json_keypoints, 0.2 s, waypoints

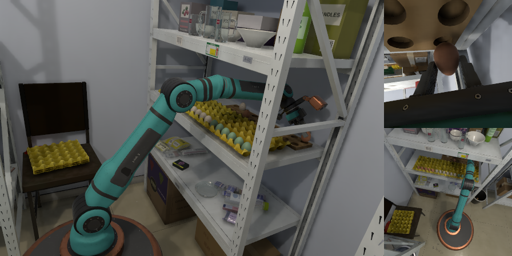R 139 -970 962, -56 -45 -69, 63 -78 0, 40. Base. Camera -827 -140 1410, 89 -24 -39, -22 -97 10
{"arm": {"points": [206.7, -915.4, 1044.4, 120.2, -946.7, 961.8, 157.8, -993.2, 961.6]}, "base": [0.0, 0.0, 0.000]}

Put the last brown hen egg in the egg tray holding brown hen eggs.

{"arm": {"points": [219.2, -901.0, 1089.0, 130.4, -939.6, 1012.4, 168.4, -983.4, 1012.4]}, "base": [-0.2, 0.0, 0.000]}
